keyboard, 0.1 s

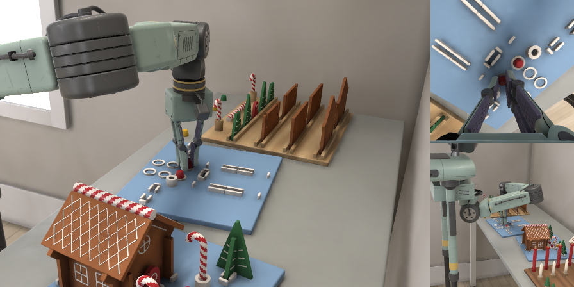R -41 436 912, 0 100 0, -92 0 -39, 13. Base. Camera 474, 1 40 91, 100 -3 0

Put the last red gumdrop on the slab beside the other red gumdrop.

> f1 x2
